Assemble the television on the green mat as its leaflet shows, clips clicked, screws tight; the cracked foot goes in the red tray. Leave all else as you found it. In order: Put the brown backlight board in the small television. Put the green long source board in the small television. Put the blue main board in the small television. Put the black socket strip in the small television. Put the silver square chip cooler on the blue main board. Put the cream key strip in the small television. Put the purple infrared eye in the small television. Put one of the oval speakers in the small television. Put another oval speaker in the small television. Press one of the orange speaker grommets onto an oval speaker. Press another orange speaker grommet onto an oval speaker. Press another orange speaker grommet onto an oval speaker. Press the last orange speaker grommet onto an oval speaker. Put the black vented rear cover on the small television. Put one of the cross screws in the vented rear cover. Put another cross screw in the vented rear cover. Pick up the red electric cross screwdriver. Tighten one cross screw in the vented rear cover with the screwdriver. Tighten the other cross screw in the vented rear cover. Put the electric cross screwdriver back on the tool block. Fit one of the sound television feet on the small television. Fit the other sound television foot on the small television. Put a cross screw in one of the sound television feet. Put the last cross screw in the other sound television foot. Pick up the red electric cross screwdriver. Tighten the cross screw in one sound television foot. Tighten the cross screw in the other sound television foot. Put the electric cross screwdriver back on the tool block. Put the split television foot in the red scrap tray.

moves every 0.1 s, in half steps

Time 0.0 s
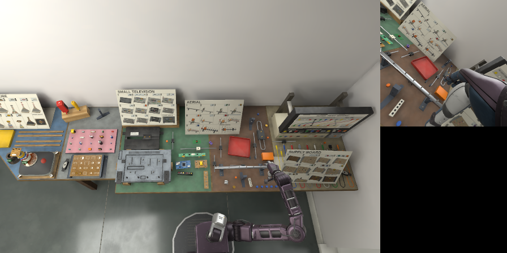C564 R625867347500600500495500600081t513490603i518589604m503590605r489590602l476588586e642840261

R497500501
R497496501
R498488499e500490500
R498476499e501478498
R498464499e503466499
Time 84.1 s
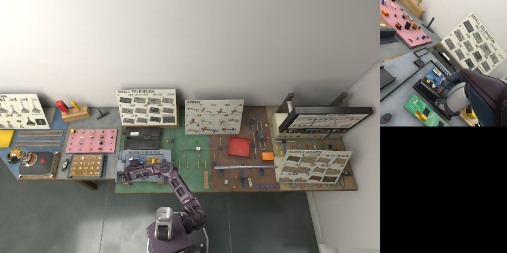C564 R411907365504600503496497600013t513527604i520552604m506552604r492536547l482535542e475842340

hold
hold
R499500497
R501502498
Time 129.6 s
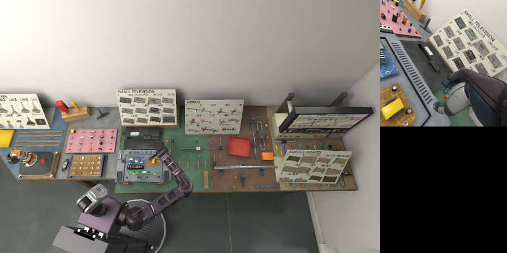C564 R453899393500600499470501595025t513520604i520558606m505559605r492534555l482533550e498849317

R605504507501556498500
R605504507501556498500
R605504507499556497500
R602502508499556497500
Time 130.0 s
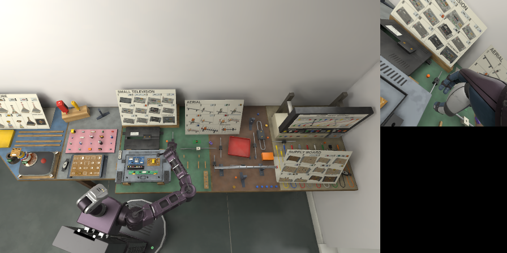C564 R474900395500600499507501600025t513520604i520558606m505559605r492534555l482533550e501849311

R603504506501556498500
R603504506501556498500e506494492
R603504506501556498500
R600502507499554497500
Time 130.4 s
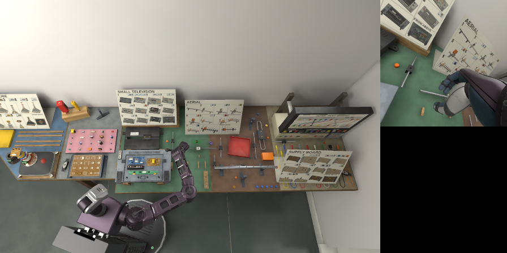C564 R492901396500600499539501592025t513520604i520558606m505559605r492534555l482533550e502848310

R600502507501554498500
R589502506501550498500
R577500504501544498500
R555500504499530497500
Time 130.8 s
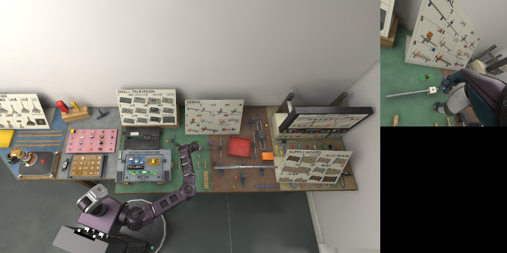C564 R510902397500600499568501573025t513520604i520558606m505559605r492534555l482533550e501849312

R533500501499518497500
R515498501
R503498499501504498500
hold
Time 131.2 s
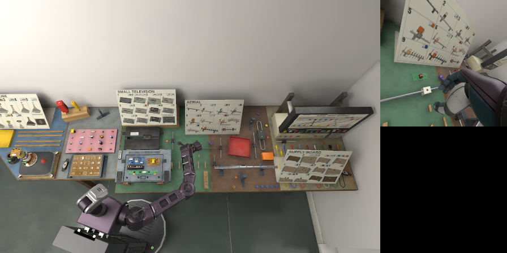C564 R515902397501600499574500567025t513520604i520558606m505559605r492534555l482533550e500849314

hold
hold
R498498499
B501499500
B507495500
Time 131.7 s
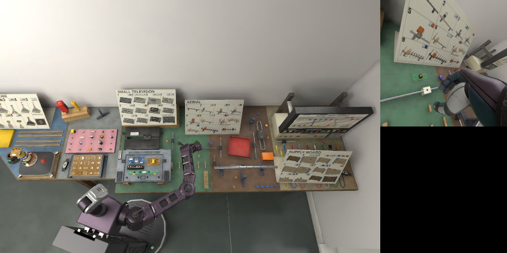C564 R515902397501600499574500567025t513520604i520558606m505559605r492534555l482533550e500849314

B518487499
B531479499
B541472499
R503506506 B546469499
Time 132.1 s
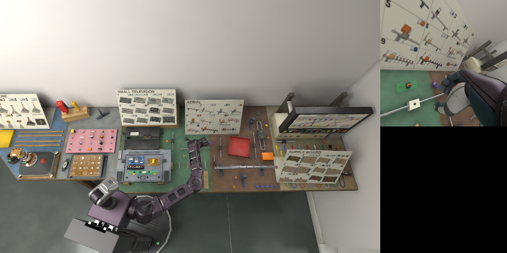C564 R529902407501600499574500567025t513520604i520558606m505559605r492534555l482533550e511849322

B546468499
B542471499
B533477499
B521486499
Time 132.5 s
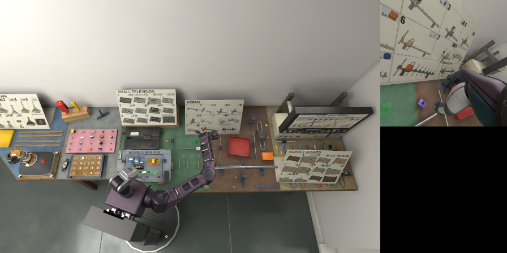C564 R546902419500600499574500567025t513520604i520558606m505559605r492534555l482533550e528849334

hold
hold
hold
hold
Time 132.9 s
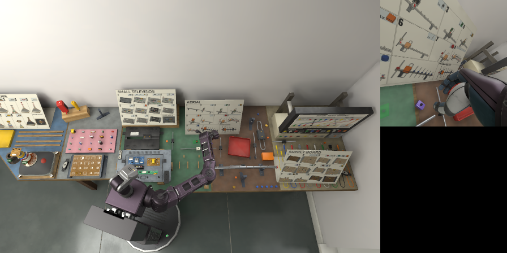C564 R546901419501600499574500567025t513520604i520558606m505559605r492534555l482533550e530849335

hold
hold
hold
hold
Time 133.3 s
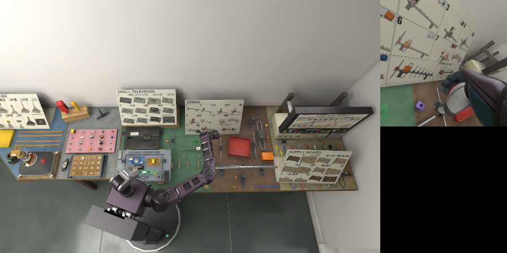C564 R546902419501600499574500567025t513520604i520558606m505559605r492534555l482533550e530849336

hold
hold
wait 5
R496506498t500497500i500503499m500503500
R496518498
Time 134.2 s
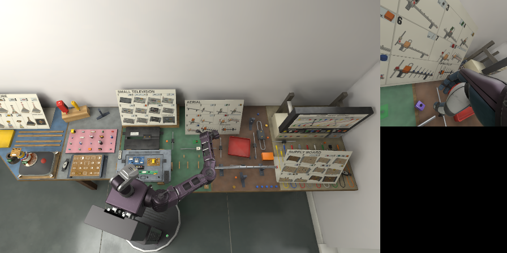C564 R546902419501600499574500567026t512520604i520558606m505559605r492534555l482533550e530849336

R496538498t500497500i500503500
R496556498
R495574497502500501500
R495584497
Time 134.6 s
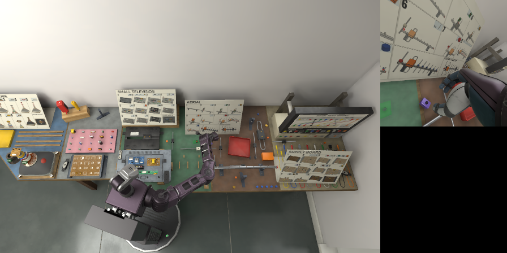C564 R546910419501600499574500567032t512517604i520562605m505561605r492534555l482533550e528854337

R496578498
R496562498
R496542498
R496526498
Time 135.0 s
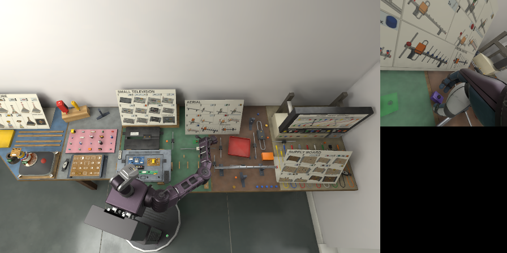C564 R545926419500600500574500567032t512517604i520562605m505561605r492534555l482533550e524860338

R498510499
hold
hold
R498498499
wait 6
R496496500
